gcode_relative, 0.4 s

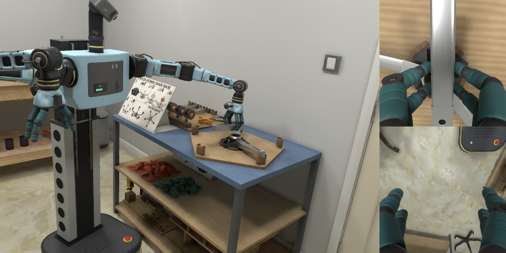R 323 -403 1044, 0 0 -100, 0 100 0, 112, tips 19 -66 131, 19 66 131, -19 66 131, -19 -66 131. L 473 544 878, -4 -14 -99, -97 26 0, 24, tips 19 20 130, 19 -21 131, -19 -21 131, -19 21 131. Base. Camera 1194 -948 1398, -53 79 -31, 82 57 7

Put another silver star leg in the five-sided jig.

T1 G91 G1 X0.2 Y-1.3 Z-0.6
T2 G91 G1 X0.1 Y-1.1 Z0.5 A0.0 B0.0 C0.0 S9.8
M100 (base) -10.8 -88.6 -0.1
